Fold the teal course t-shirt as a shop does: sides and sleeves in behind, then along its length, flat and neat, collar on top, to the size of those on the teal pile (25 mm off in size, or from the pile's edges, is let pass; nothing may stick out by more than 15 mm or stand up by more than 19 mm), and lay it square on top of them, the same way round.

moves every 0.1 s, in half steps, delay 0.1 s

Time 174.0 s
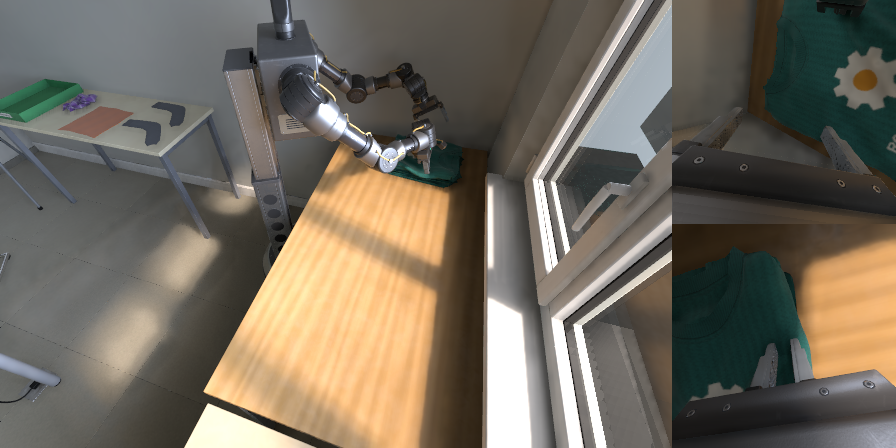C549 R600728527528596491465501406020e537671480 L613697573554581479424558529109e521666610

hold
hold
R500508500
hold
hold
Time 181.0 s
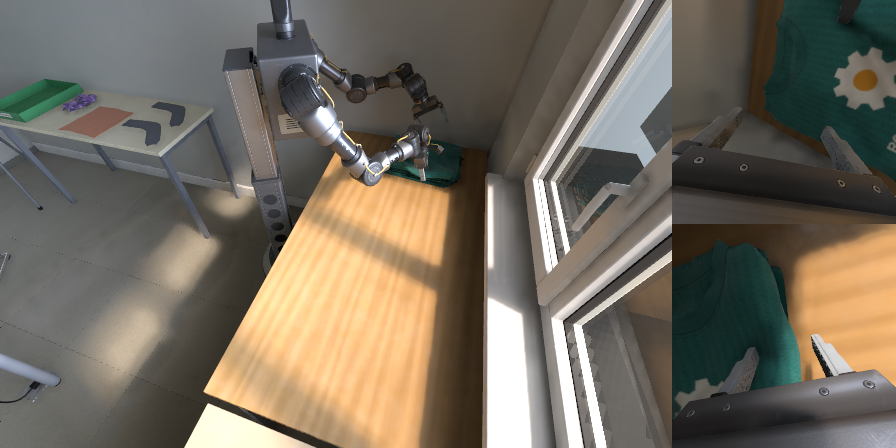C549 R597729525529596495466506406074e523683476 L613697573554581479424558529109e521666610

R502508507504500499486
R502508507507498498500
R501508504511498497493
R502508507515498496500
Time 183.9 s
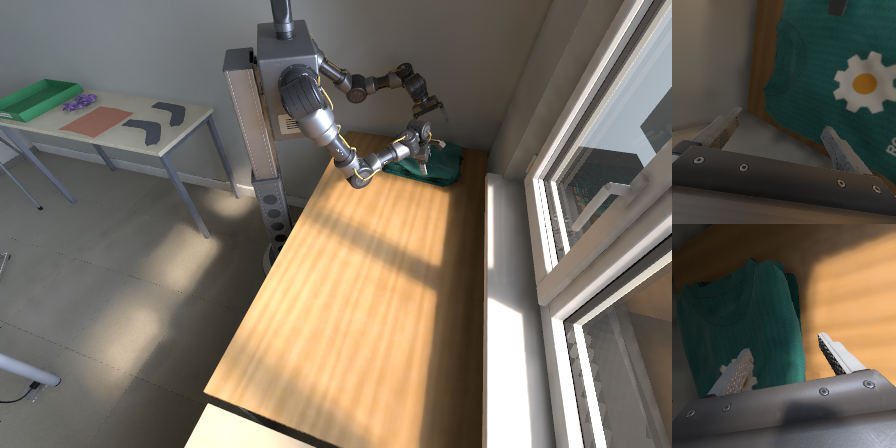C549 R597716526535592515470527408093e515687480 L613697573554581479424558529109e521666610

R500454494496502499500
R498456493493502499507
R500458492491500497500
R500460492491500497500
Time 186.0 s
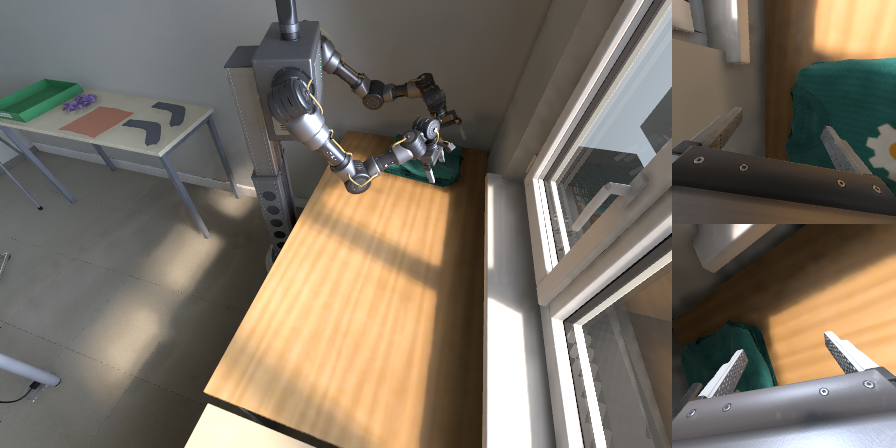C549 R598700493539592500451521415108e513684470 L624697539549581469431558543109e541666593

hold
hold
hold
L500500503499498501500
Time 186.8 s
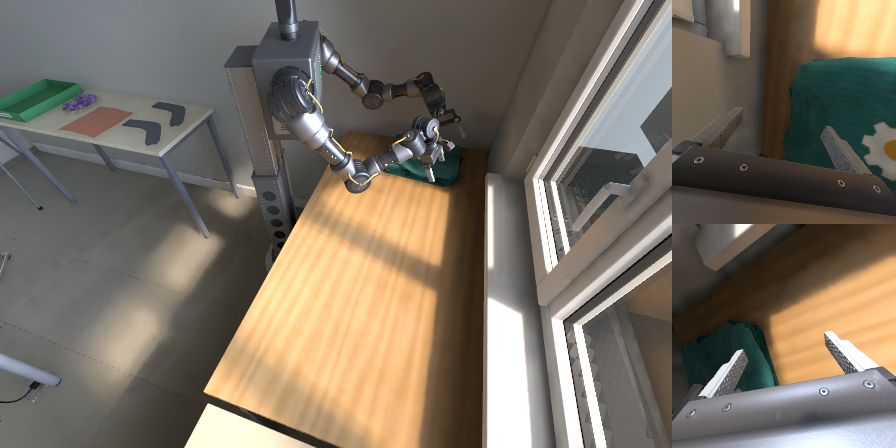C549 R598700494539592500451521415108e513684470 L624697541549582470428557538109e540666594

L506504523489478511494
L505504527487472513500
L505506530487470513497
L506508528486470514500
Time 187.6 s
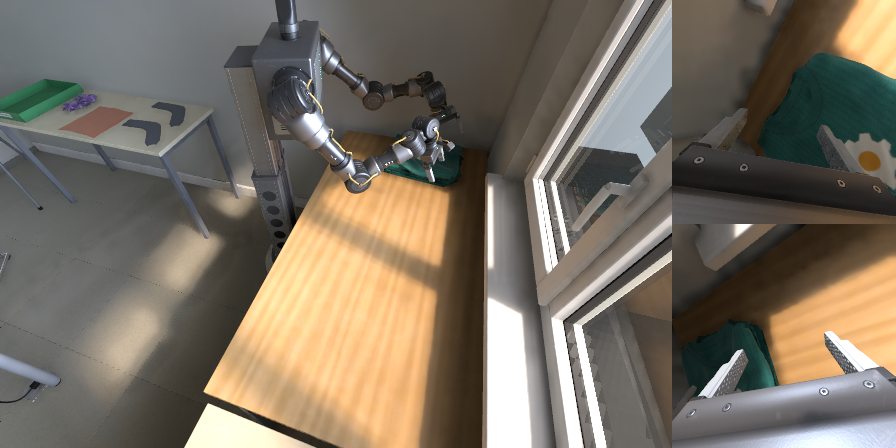C549 R598700494539592500451521415108e513684470 L626700552545585473411546496097e540667593

L508510530487468513495
L505512530489468511500
L506510528489468511500
L505512530489468511500
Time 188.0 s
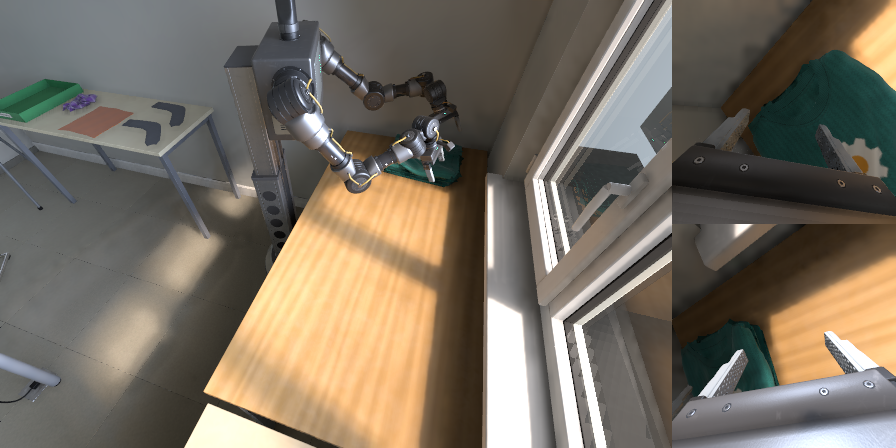C549 R598700494539592500451521415108e513684470 L627702558543587476411536472092e540667592

L506512528489470511495
L506512528489470511500
L506512528492468511500
L506514528492468511500
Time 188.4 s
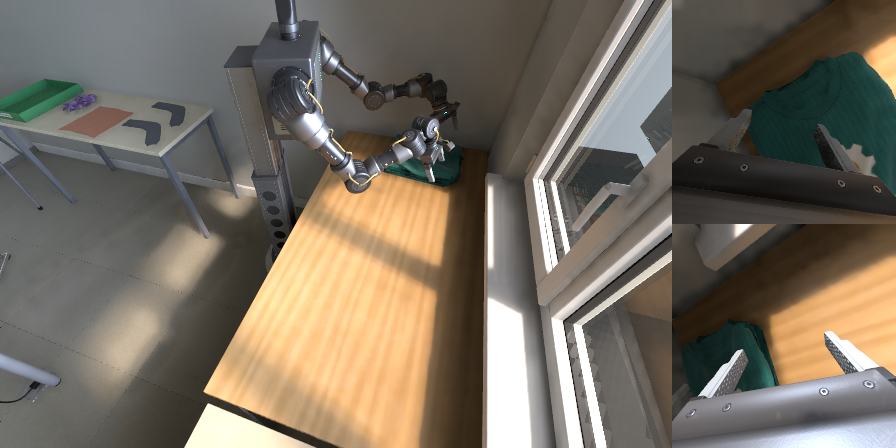C549 R598700494539592500451521415108e513684470 L629704564541589478417526451087e540667593

L506516528490468510495
L506516528490468510500
L505518530490468510500
L506518528490468510500
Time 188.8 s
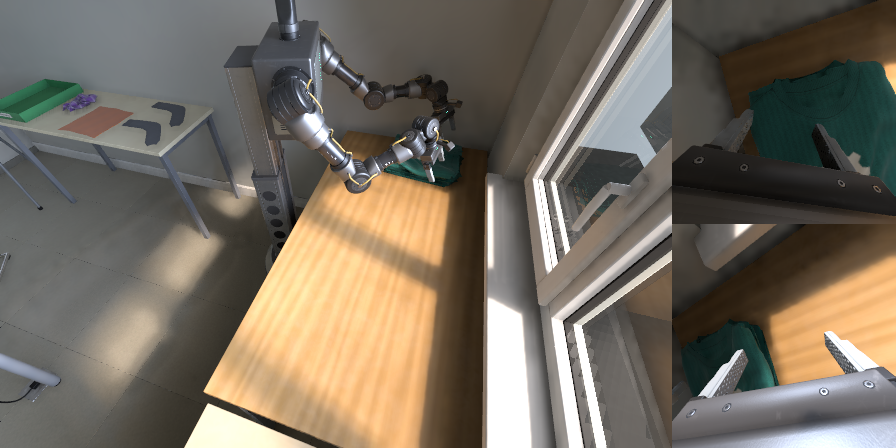C549 R598700494539592500451521415108e513684470 L630708570539590481429516431082e540667593

L506520528492468509495
L506520528492470509500
L505520527492470509500
L505518524493472507500
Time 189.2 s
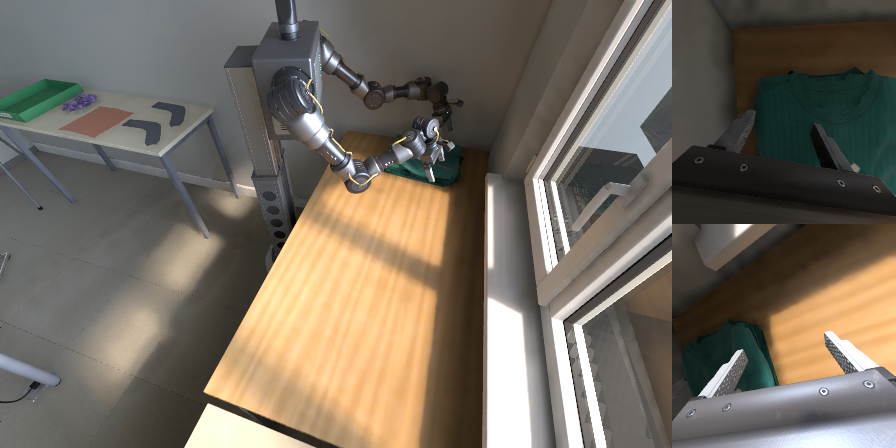C549 R598700494539592500451521415108e513684470 L631712576536592483445506417077e539667594

L505518521494474506497
L505516518494478506500
L503512514496484504500
L502506510497488503500
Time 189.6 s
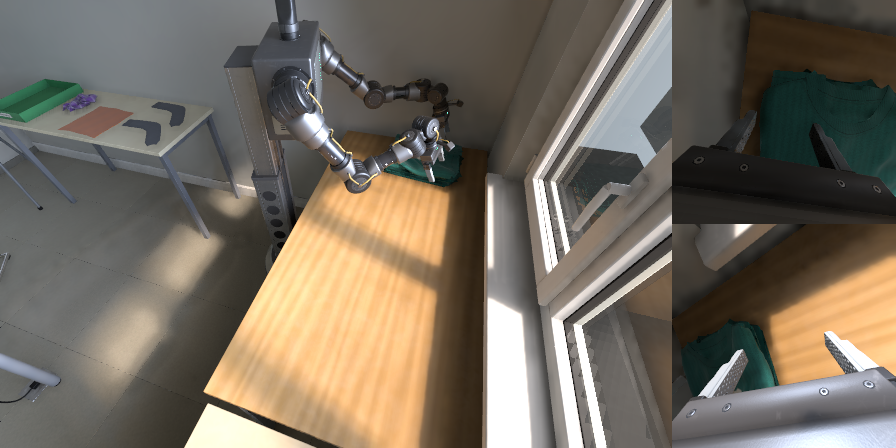C549 R598700494539592500451521415108e513684470 L632715580535593485460500408074e540667595

L500506506499492501500
hold
hold
hold
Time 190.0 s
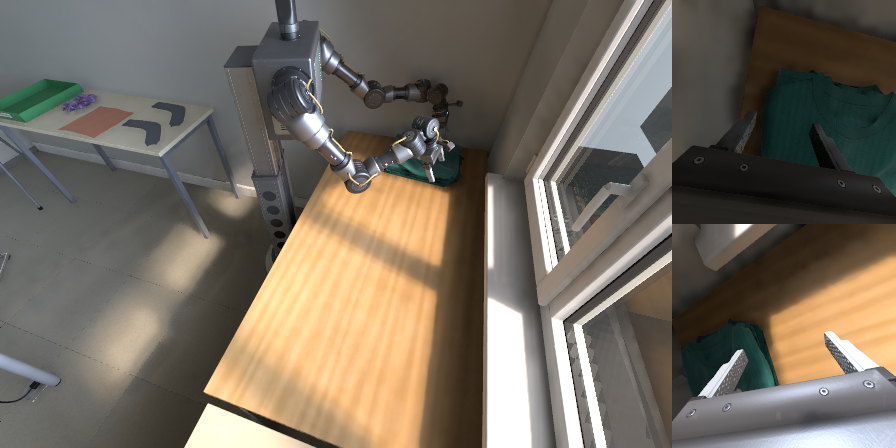C549 R598700494539592500451521415108e513684470 L632716581535593486465499406074e540667596

L501514501
L504528501
L506540500501500499500
L507542501
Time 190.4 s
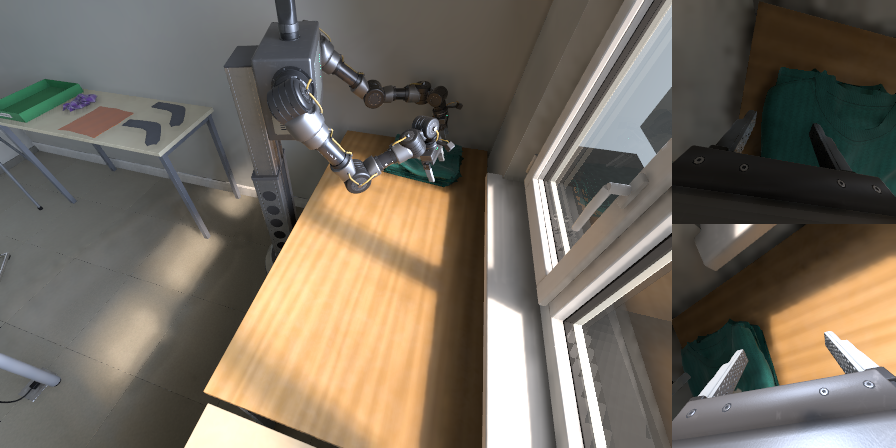C549 R598700494539592500451521415108e513684470 L633720581535593486465499407074e540666596

L504542501504498499500
L504536501
L503526500
L504518501
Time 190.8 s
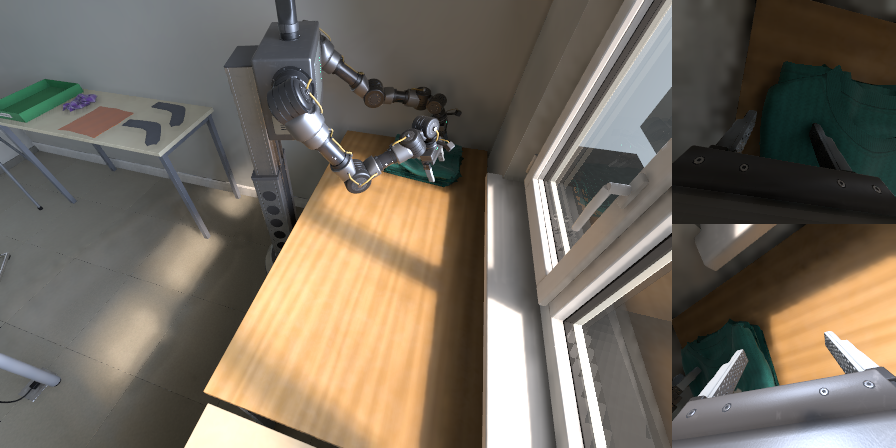C549 R598700494539592500451521415108e513684470 L634728581535593488465501406074e540666597

L503514500
L503514500501500499494
L503514497
L500514494506498500490
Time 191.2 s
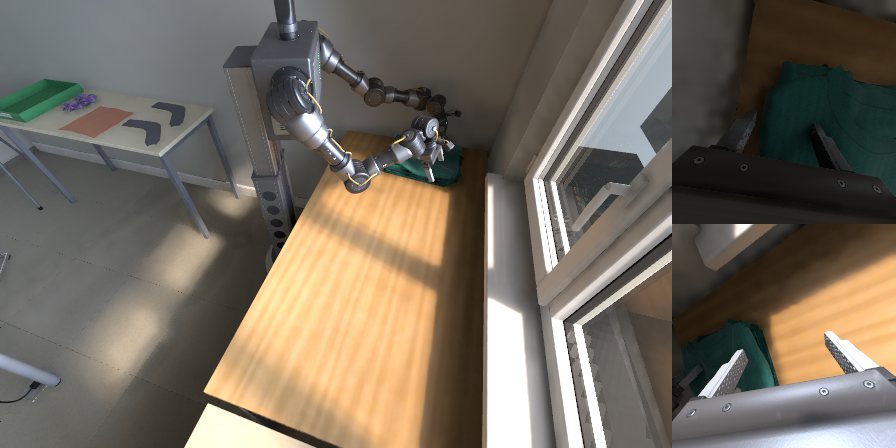C549 R598700494539592500452521415108e513684470 L634729581536592487465501406074e541664597

L499512496510496498500
L500510497515496496494
L500510494520496494500
L499510496520496494493
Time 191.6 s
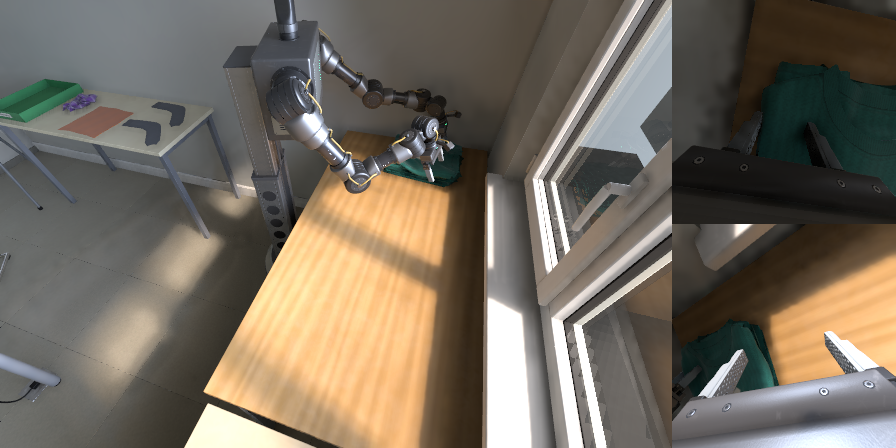C549 R598700494539592500451521415108e513684470 L634728580537592493466507406059e540666596

L498510493517496494500
L499512496515496496492
L498514493514496497500
L498512493511496497493
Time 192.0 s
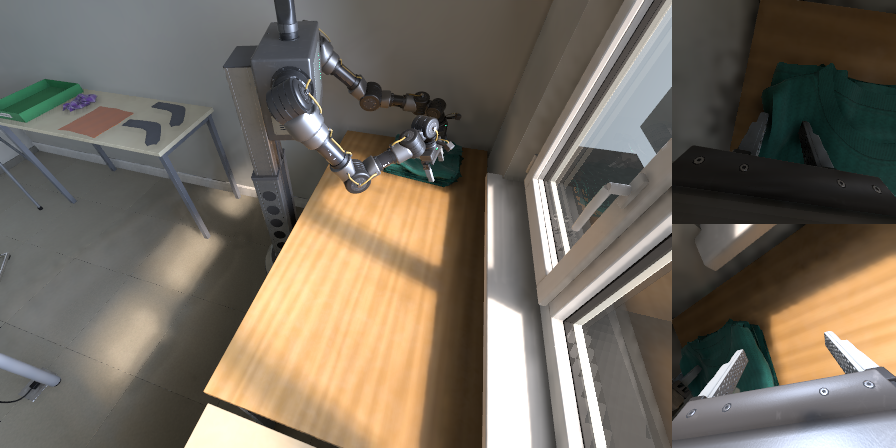C549 R598700494539592500451521415108e513684470 L633728578541591503468517407044e538669595

L497514492510498496500
L499514496508498497500
hold
hold
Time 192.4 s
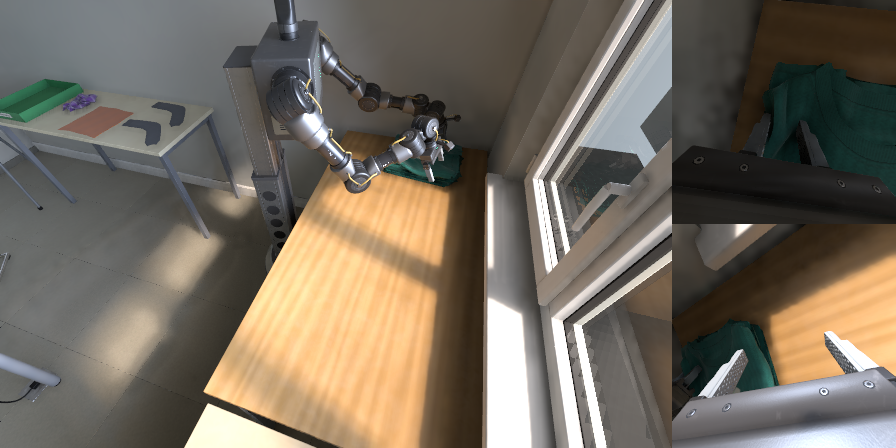C549 R598700494539592500452521415108e513684470 L633727577543590508470523407036e536670595

L500516497503500500500
L500516494
hold
hold
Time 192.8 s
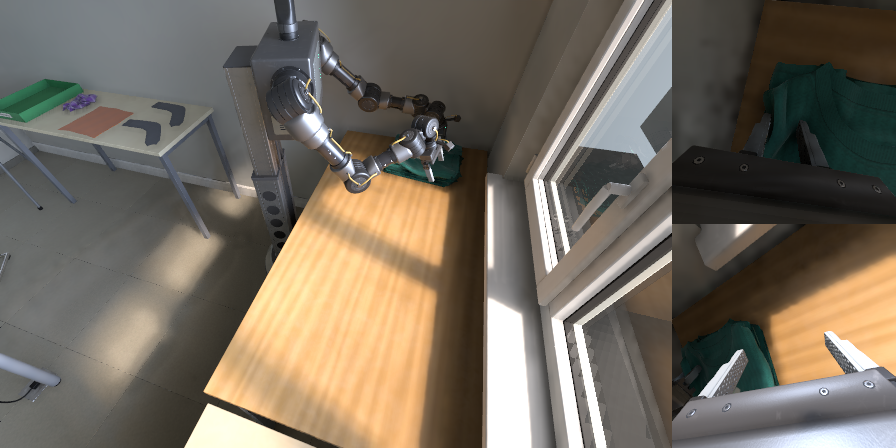C549 R598700494539592500452521415108e513684470 L633727577543590509470523407036e537670595

R503502497 L498514493501500501494
L498512490501500501490
L498510487501500501490
R503502503 L498508493500500500490
L497508492
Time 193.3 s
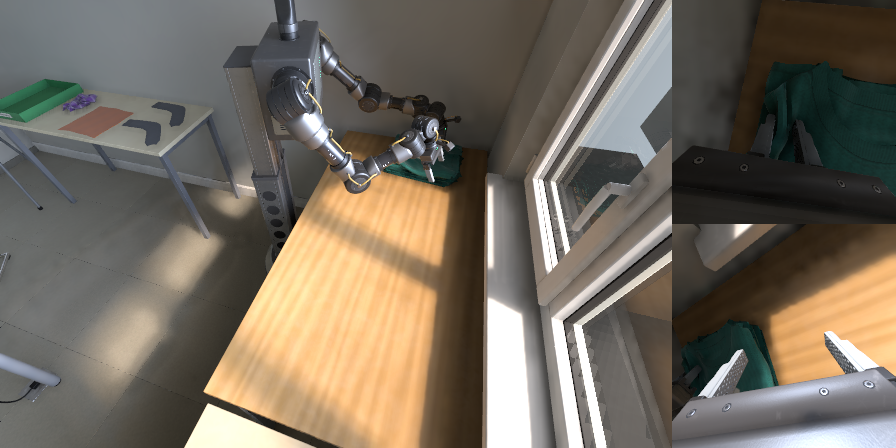C549 R598700494539592500451521415108e513684470 L632728576542590510470524408025e536670594

L497506494500500500497
L498508493
hold
L499506496501500501497
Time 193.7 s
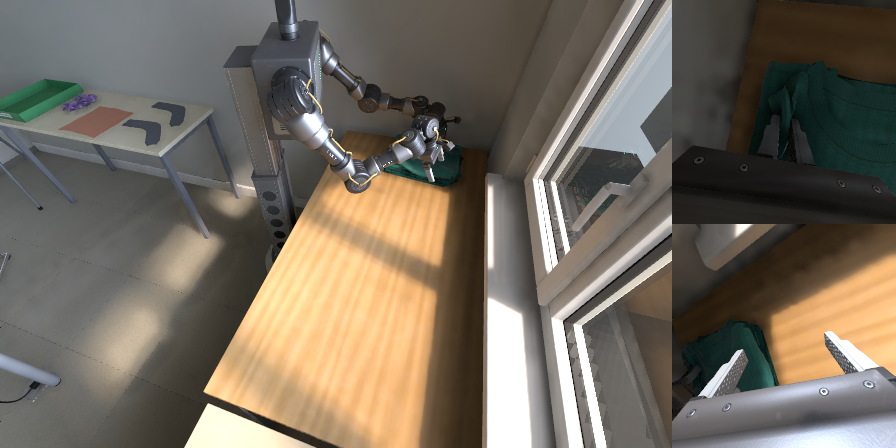C549 R598700494539592500451521415108e513684470 L632728574543590509470524408013e536670594

L499506496
L499506496499500501500
hold
hold
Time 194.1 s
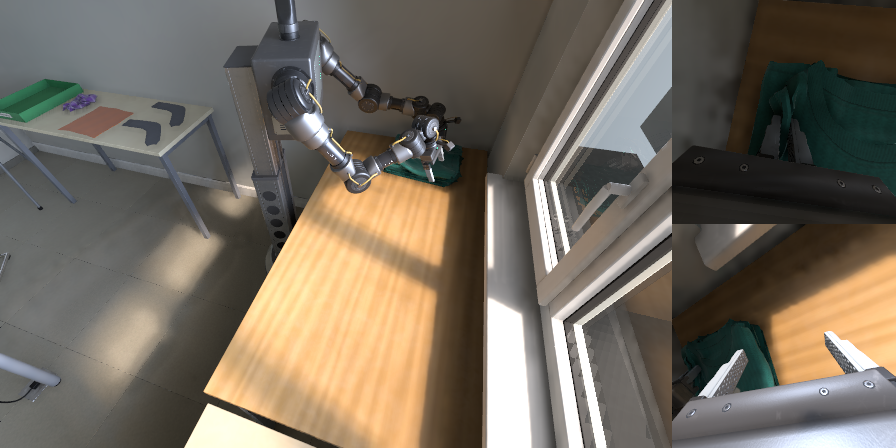C549 R598700494539592500451521415108e513684470 L632728574543590510470524408011e536670594

hold
L499504499500500500488
L500502500
hold
L499502499
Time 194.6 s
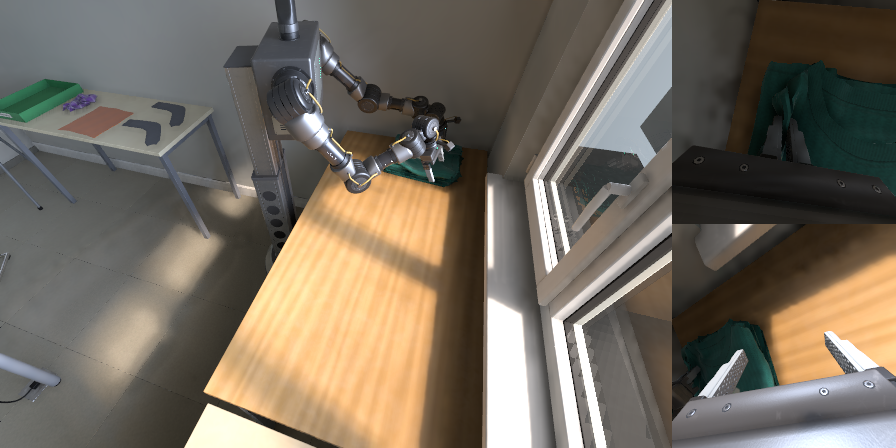C549 R598700494539592500451521415108e513684470 L632728574543590510470524408007e536671594

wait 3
L500500500497500503510
L501498501493502504518
L501494504490502504500
L502490507487502504517
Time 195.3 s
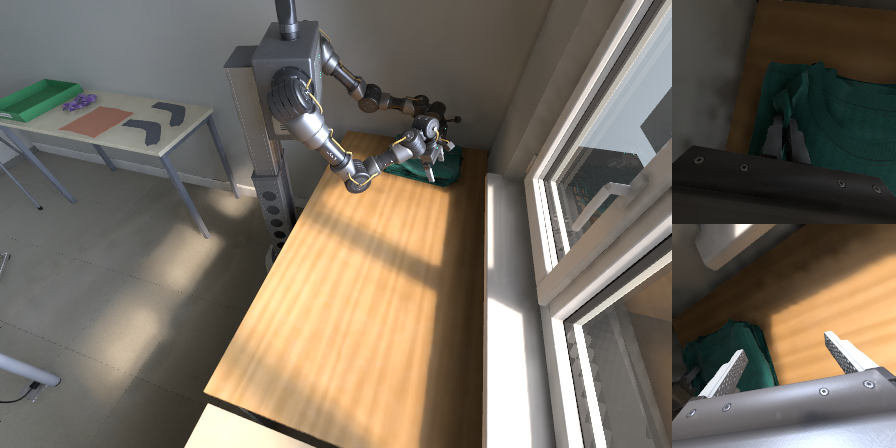C549 R598700494539592500451521415108e513684470 L632727574542591507470522407010e536670594

L502486510485504504500
L504486510483504506500
L506490514486504506500
L507494515486502506500
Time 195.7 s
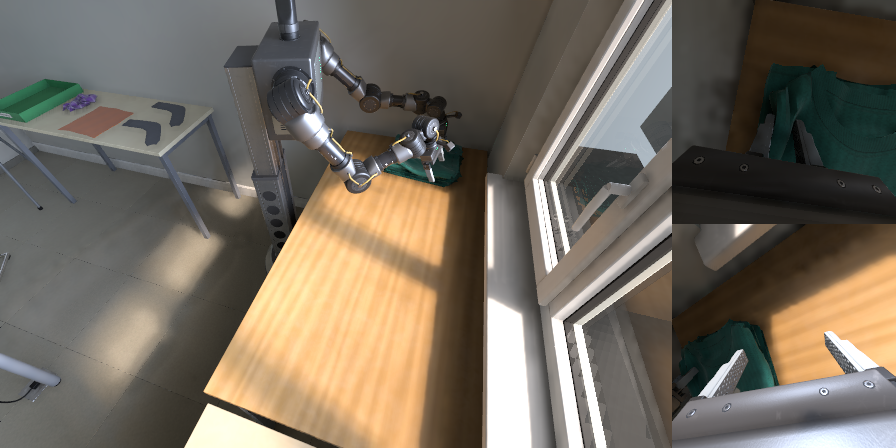C549 R598700494539592500451521415108e513684470 L633725576539592497467511406027e537670594

L505500518487502504500
L506504517492502503500
L505508518
L506510517
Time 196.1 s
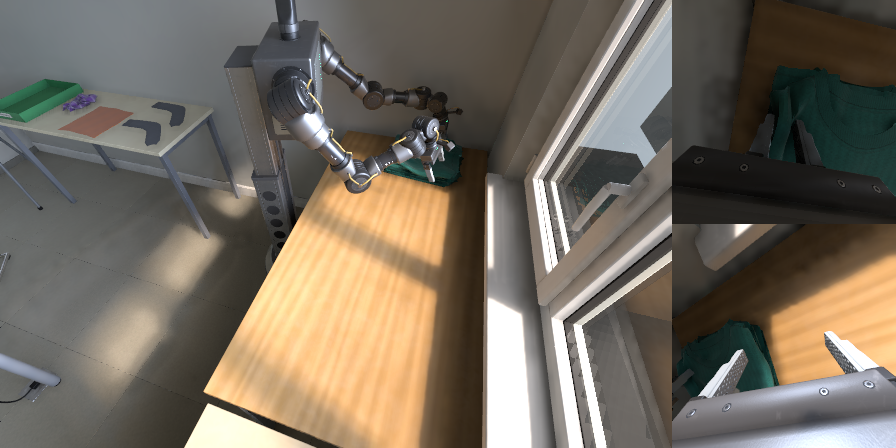C549 R598700494539592500451521415108e513684470 L634725579536593489465502406027e540667595

L503512514
L503512511
L503514508
L503512506
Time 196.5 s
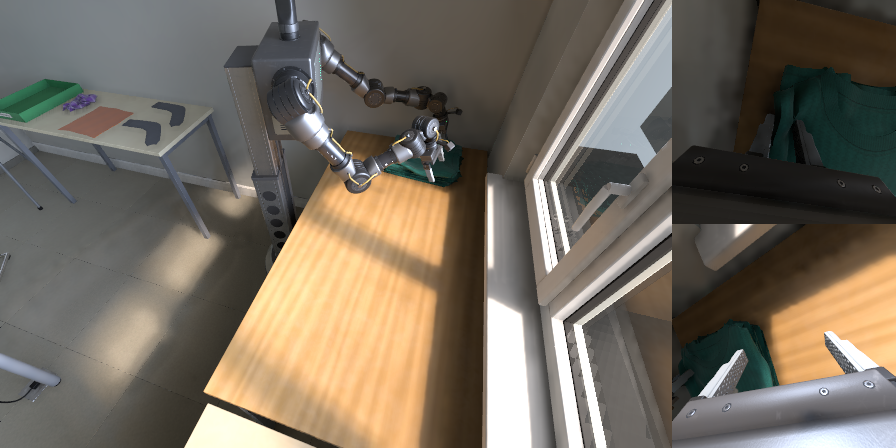C549 R598700494539592500451521415108e513684470 L635727582535593489465502406027e541665596

L500508503
L500506503
hold
L500504503500500500500
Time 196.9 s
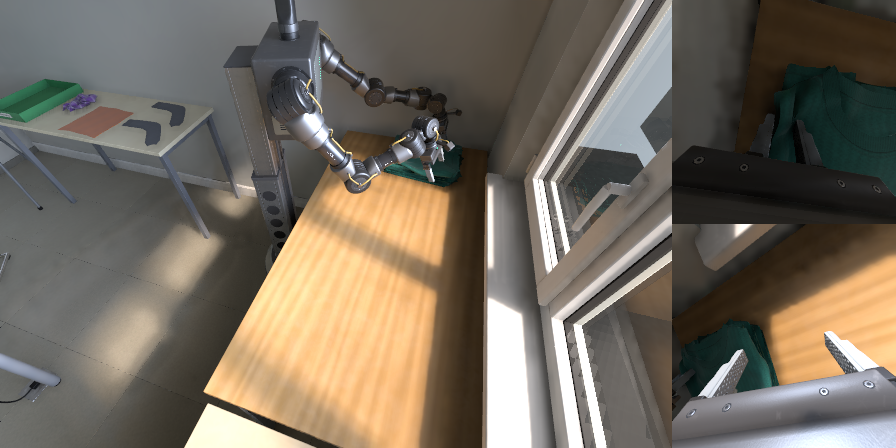C549 R598700494539592500451521415108e513684470 L635728583536593488465502406027e541665597

hold
hold
hold
L500500500
L500496500
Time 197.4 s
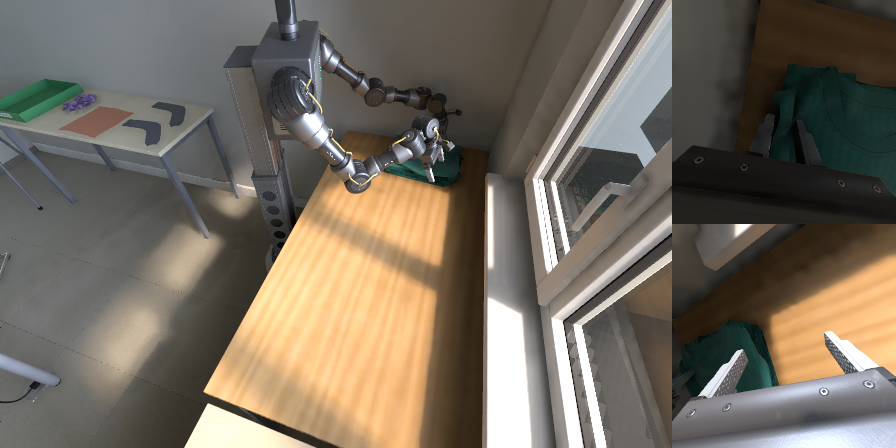C549 R598700494539592500451521415108e513684470 L635728583536593488465501406027e541665597

L500496500500500500500
L499500496
L497500492497500500500
L496500487
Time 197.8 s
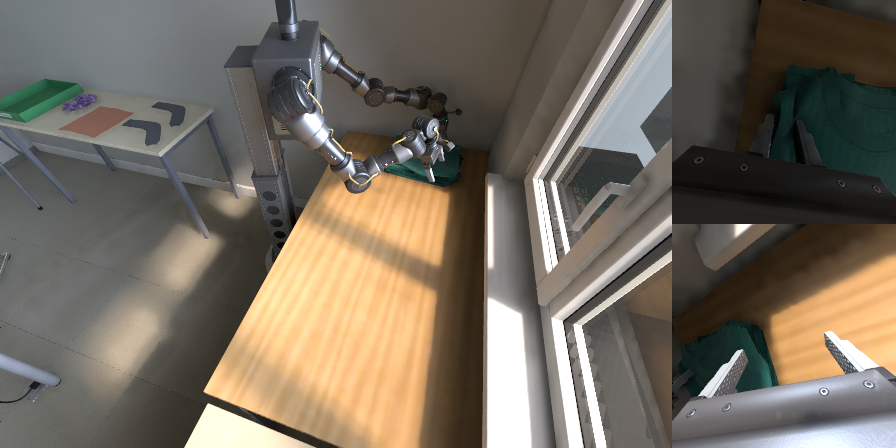C549 R598700494539592500451521415108e513684470 L635727583536593488465501406027e541665597

L496500487496500501500
L496500487
L496498487496500501500
L496500487
